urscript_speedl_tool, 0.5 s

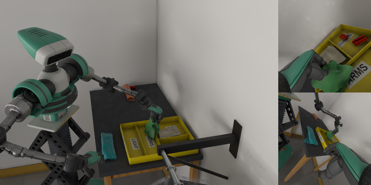R -249 924 976, 11 97 24, 43 -26 86, 68, tips 15 5 125, 21 88 125, 4 89 126, -13 89 122, -27 89 109. L 89 973 1421, 0 100 1, -100 0 -4, 1, tips 15 -34 125, 21 -50 125, 3 -50 126, -13 -47 122, -27 -48 110. Base. Camera 1069, -1 47 88, 100 3 0

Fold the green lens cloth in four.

speedl(in_tool([0.000, 0.000, 0.000, 0.00, 0.00, 0.00]), a=5) # right
rq_move(73) # right
set_thumb([0.000, 0.000, 0.000]) # right
set_index([0.000, 0.000, 0.000]) # right
set_middle([0.000, 0.000, 0.000]) # right
set_ring([0.000, 0.000, 0.000]) # right
set_little([0.000, 0.000, 0.000]) # right
speedl(in_tool([-0.014, -0.074, 0.032, 0.00, 0.01, 0.05]), a=5) # left
rq_move(255) # left
set_thumb([0.000, 0.000, 0.000]) # left
set_index([0.000, 0.000, 0.000]) # left
set_middle([0.000, 0.000, 0.000]) # left
set_ring([0.000, 0.000, 0.000]) # left
set_little([0.000, 0.000, 0.000]) # left
set_base([0.000, 0.000, 0.000])
